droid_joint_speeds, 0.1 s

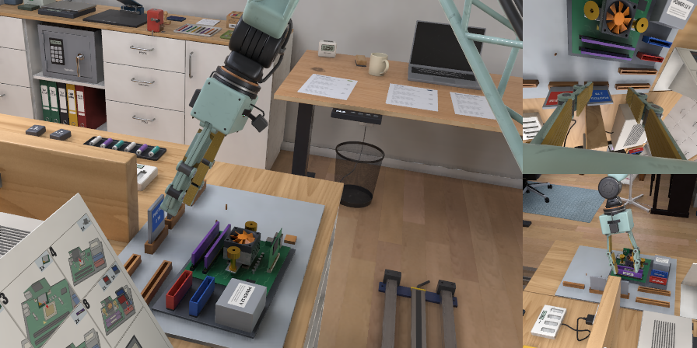R joints 51 45 102 41 41 -82, 636 -515 137, 33 27 -90, -1 96 29, 81. Torso joints 156. Base. Camera 290 388 682, 18 -87 -45, -97 -24 7

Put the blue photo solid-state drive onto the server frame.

[-0.04, -0.14, 0.34, 1.07, -0.51, -1.10, 0.54, 0.000, 0.000, 0.000, 0.00]
